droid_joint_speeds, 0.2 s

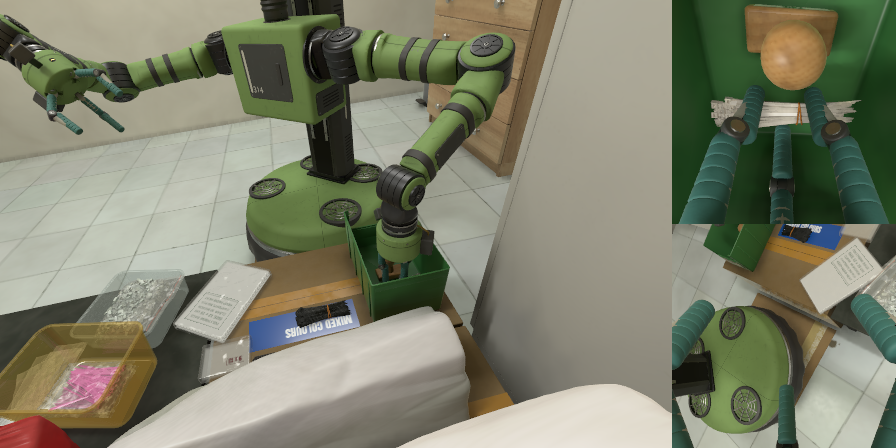R joints 81 38 -51 84 -60 90 -44, 493 -75 655, -13 76 -63, 99 13 -4, 102. L joints 70 92 -97 108 -98 64 -86, 327 467 318, 0 0 -100, -97 24 0, 36. Torso joints 225. Camera 740 648 834, -62 -48 -62, -55 83 -10

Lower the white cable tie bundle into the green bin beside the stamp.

[0.00, 0.00, 0.00, 0.00, 0.00, 0.00, 0.00, 0.00, -0.12, -0.11, -0.06, -0.12, -0.04, -0.18, 0.02, 1.00, 0.000]
